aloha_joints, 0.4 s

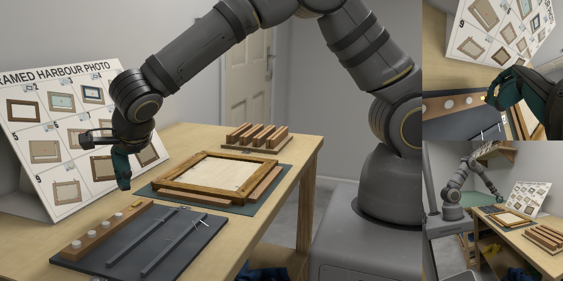R joints -20 31 12 96 -53 56 107, 518 148 62, 0 0 -100, 70 -71 0, 0, tips 15 34 91, 16 43 92, 6 37 54. Torso joints 539. Base. Camera 88 725 352, 39 -88 -27, -91 -40 0
[-0.351, 0.543, 0.208, 1.676, -0.923, 0.982, 1.869, 0.00, 0.015, 0.034, 0.091, 0.016, 0.043, 0.092, 0.006, 0.037, 0.054, 0.539, 0.000, 0.000, 0.000]

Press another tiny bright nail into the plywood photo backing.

[-0.173, 0.472, 0.221, 1.767, -0.982, 0.651, 1.497, 0.00, 0.016, 0.037, 0.089, 0.017, 0.040, 0.090, 0.006, 0.037, 0.055, 0.539, 0.000, 0.000, 0.000]
